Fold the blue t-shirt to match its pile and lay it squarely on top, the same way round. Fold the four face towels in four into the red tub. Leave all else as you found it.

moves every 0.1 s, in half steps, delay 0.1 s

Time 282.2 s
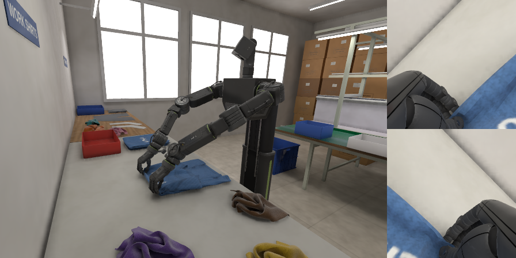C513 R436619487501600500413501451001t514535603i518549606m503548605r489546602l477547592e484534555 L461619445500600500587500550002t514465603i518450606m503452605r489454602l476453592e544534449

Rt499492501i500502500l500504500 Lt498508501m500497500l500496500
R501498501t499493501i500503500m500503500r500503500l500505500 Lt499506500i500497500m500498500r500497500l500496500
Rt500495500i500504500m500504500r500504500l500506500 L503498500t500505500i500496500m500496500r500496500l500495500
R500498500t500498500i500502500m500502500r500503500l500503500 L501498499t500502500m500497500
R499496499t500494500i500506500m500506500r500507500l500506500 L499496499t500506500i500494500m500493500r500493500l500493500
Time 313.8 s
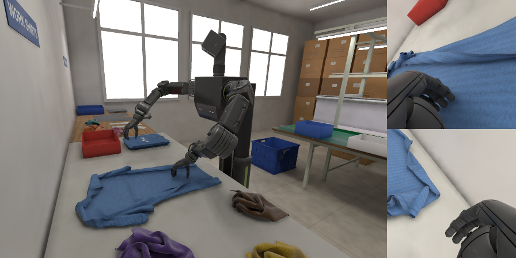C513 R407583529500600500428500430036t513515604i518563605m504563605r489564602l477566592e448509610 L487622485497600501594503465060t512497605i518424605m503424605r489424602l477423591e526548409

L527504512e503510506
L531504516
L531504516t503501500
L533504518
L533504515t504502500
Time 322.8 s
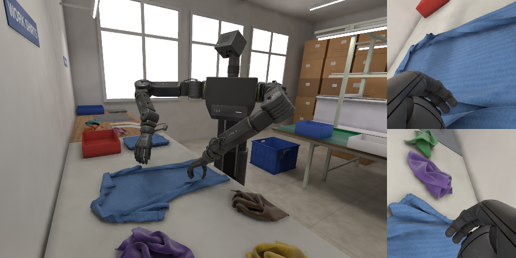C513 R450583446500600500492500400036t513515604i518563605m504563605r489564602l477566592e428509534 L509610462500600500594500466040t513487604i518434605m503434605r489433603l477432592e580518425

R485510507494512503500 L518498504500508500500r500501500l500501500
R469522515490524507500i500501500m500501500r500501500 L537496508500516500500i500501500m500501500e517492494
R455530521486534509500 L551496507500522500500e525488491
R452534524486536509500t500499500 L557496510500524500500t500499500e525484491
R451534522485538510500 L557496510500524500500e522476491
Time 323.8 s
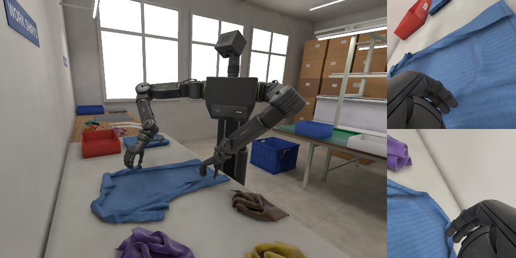C513 R432595453485598485451480415038t513514604i518564605m504564605r489565602l477567592e428514539 L527609464500600500580500441038t513486604i518436606m503435605r489435603l477433592e586511423

R452534521485536510500 L555496509500524500500t500499500i500500499m500501500
R454532519485536510500 L554496510500522500500i500500499
R469522515489526509500 L540496508500516500500i500499500
R483512509 Li500500501
hold
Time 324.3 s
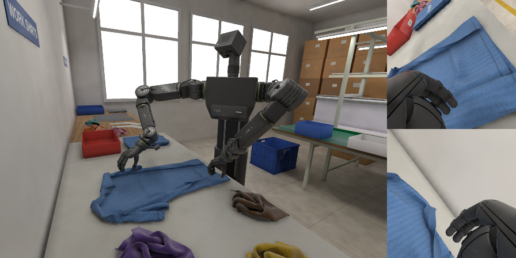C513 R424600455477596481438471427039t513514604i518565605m504565605r489565602l477567592e428518537 L535608466499600500573500432037t513485604i518436605m503436605r489435603l477433592e587506422

R500500503500502500500
Le500502500
Le496500502
Le524518495
Le542534493
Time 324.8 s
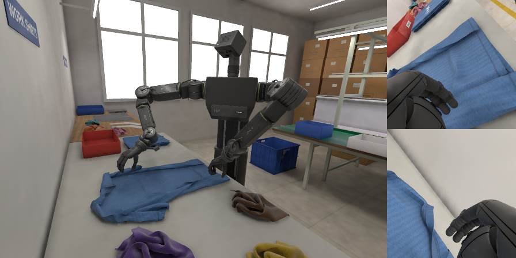C513 R424601456477596481437471428039t513514604i518565605m504565605r489565602l477567592e428518537 L535608465500600500573500432037t513485604i518436606m503436605r489435603l477433592e587506422

Le565550490
Le569560494
L504500504500502500500e572570500
Le572574506
Le570576511
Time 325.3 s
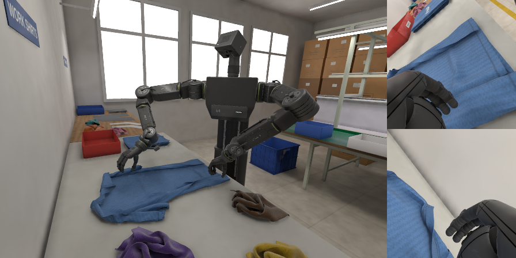C513 R424601456477596481437471428039t513514604i518565605m504565605r489565602l477567592e428518537 L535608466500600500572500431037t513485604i518436606m503436605r489435603l477434592e601518421

Le564576517
Le560574521
Le556574526
R499500501499502501500t500499500 L507500501r500501500l500501500e549568527
R485510507494514503500 L523498502500508500500e544542520
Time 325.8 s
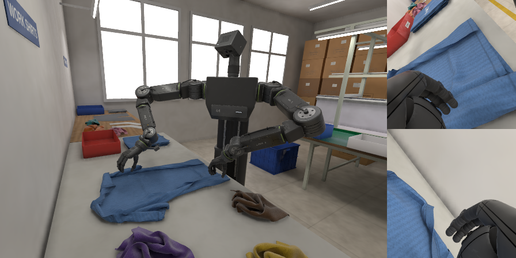C513 R424601456477595481437471428039t512514604i518565605m504565605r489566602l477567592e428518537 L535608466500600500572500431037t513485604i518436606m503436605r489435603l477434592e613533426

R468522513490524507500 L538498506500516500500
R455532518486534509500 L550496506500522500500
R452536521485536510500l500501500 L554496510500524500500t500499500m500501500
R452536521485538510500 L555496509500524500500
R457532519486534509500e506526465 L553496509500522500500
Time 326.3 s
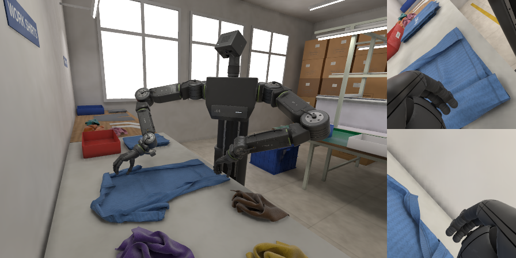C513 R415607459468592479425462445039t512513604i518565605m504565605r489566602l477568592e429523533 L544608467500600500562500422036t513485604i518436606m503437605r489436603l477434592e621534427

R471520513490524507500 L537498508500516500500
hold
hold
hold
hold
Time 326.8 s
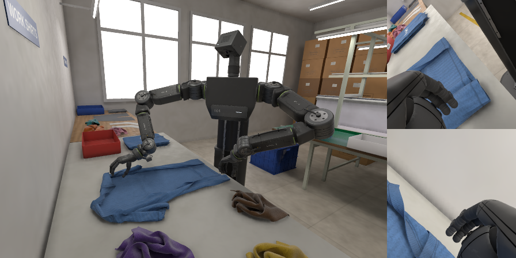C513 R411609460463590479421457455039t512513604i518565605m504565605r489566602l477568592e430525529 L548608468500600500557500418036t513485604i518436606m503437605r489436603l477434592e623533428

R501498501
hold
hold
R501498499
hold
hold
R503498500
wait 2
R493510507
R483520514497500503500
R475528518
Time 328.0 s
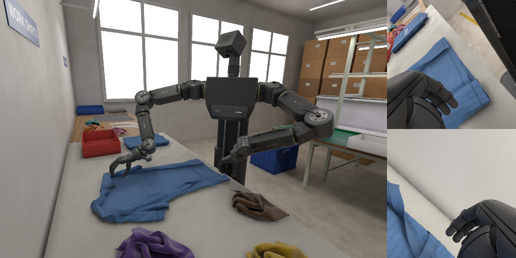C513 R410611461463590478422457455039t512513604i518565605m504565605r489566602l477568592e430525529 L548608468500600500557500418036t513485604i518436606m503437605r489436603l477434592e623533428

R474530519497500506500
R476526513497500506500
R478524512497500506500
R480520506497500506500
R482518505497500506500
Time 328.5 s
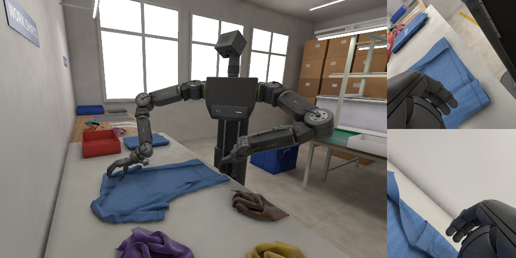C513 R405616463460589477423454456039t512513604i518565605m504565605r489566602l477568592e431529528 L548608468500600500557500418036t513485604i518436606m503437605r489436603l477434592e623533428

R484516502497500506500
R484512499497502506500
R484506496
R483502492
R481498490499500501500
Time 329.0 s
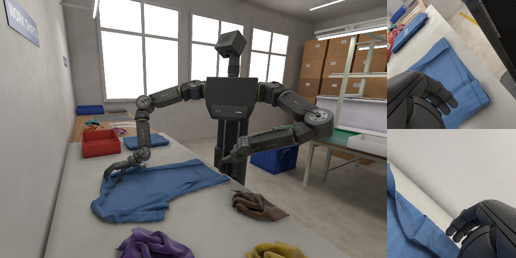C513 R400619463457587476424450457039t512513604i518565605m504565605r489566602l477568592e432531526 L548608468500600500557500418036t513485604i518436606m503437605r489436603l477434592e623533428

R481498490
R480498489t500499500
R479498488
R479498488
R479498488
